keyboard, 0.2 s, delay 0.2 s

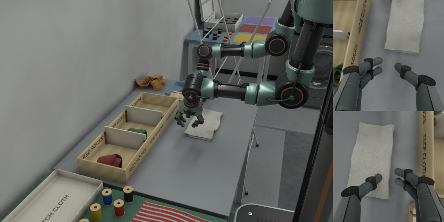R 137 719 1347, -17 88 -44, -97 -8 21, 25, tips 0 -22 145, 12 20 147, -12 21 147. L 81 694 1111, -2 90 44, 96 15 -25, 25, tips 0 22 146, 12 -21 147, -12 -21 147. Base. Camera 800, -1 50 87, 100 1 0

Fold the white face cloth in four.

R> d11 w13 e2 x1 B 3 1 1.7
